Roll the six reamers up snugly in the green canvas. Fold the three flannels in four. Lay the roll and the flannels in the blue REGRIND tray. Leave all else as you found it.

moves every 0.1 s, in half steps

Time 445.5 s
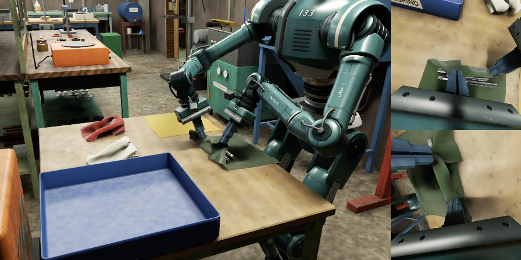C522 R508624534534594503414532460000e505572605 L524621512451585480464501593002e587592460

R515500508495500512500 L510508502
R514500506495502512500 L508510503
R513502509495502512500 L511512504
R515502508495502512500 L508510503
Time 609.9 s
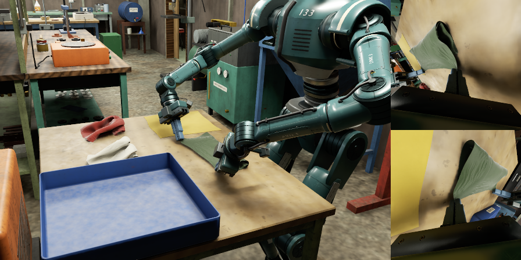C522 R487629541526574438571442460002e514573635 L520630486474574561480558421002e596557428

hold
hold
R500500500501500502511 L500500500502500499512
hold
L501500502500500500500
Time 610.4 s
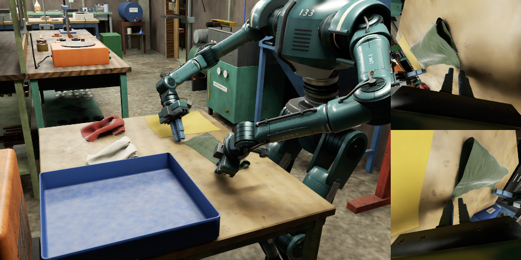C522 R487629541526574438571442460013e514573635 L520630486474574562480559422014e597557428

hold
L500500500
hold
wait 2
R500500500500498500500
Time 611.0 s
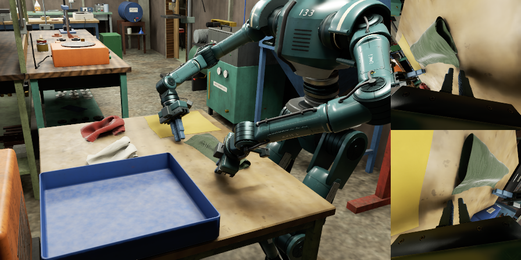C522 R487629541526574438571442460013e514573635 L520630486474574562480558421014e597557428

hold
R501498502 L502496499
R498494505 L503494496
R496490509 L502490490
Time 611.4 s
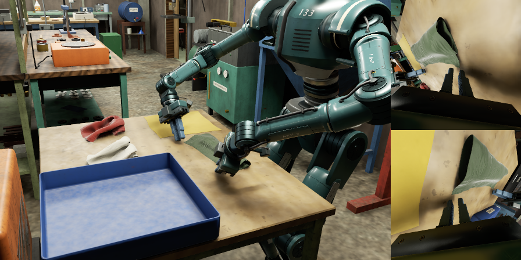C522 R487629541526574439572442461013e514573635 L520629486474574562480558421014e597557427

R493486513 L504486485
R494484514 L505482484
R493484513 L506484486
R496488509 L504488489
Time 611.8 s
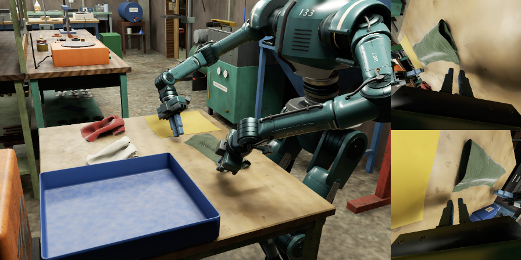C522 R486626544526575439572443461013e514571638 L521626483474574562480558421014e599555426

R496494506502500499500 L501494493
hold
hold
hold
R500498500499498503540 L500498500499504503540
